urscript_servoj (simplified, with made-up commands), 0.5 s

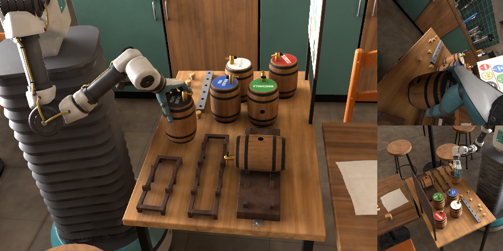R joints -5 19 128 42 -85 -56, 388 -214 162, 28 -11 -95, 38 93 0, 96, tips 18 -6 124, 22 110 121, 3 112 123, -13 108 122, -28 104 102. Torso joints 427. Base. Camera 403 -1309 918, 1 80 -60, 99 -9 -10
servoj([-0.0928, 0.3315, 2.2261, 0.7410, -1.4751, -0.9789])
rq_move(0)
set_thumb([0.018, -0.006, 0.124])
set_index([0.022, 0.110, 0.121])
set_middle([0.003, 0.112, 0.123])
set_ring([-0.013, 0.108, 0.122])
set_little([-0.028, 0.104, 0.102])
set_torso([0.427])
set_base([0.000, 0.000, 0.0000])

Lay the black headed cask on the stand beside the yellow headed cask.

servoj([-0.0882, 0.4216, 2.2987, 0.6544, -1.3899, -0.5836])
rq_move(23)
set_thumb([0.013, 0.048, 0.118])
set_index([0.020, 0.076, 0.126])
set_middle([0.005, 0.087, 0.125])
set_ring([-0.010, 0.095, 0.124])
set_little([-0.028, 0.104, 0.103])
set_base([0.000, 0.000, 0.0001])
